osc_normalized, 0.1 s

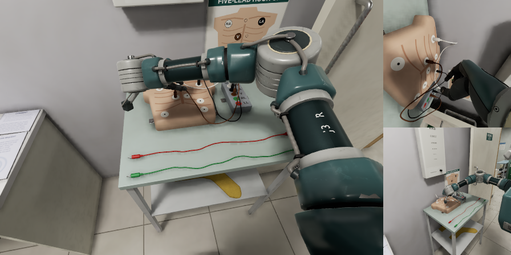R 640 -68 146, 13 -78 -61, 98 18 -2, 8, tips 15 30 124, 15 63 125, 6 44 73, -10 40 66, -21 39 60. Base. Head -10 50. Camera 130 -14 529, 63 -11 -77, -17 -99 0

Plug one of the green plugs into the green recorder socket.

[-0.093, -0.140, -0.012, 0.011, -0.004, -0.019, 0.83, 0.000, 0.000, 0.000, 0.000, 0.000, 0.000, 0.000, 0.000, 0.000, 0.000, 0.000, 0.000, 0.000, 0.000, 0.000, 0.000, 0.000, 0.000, 0.000, 0.000]
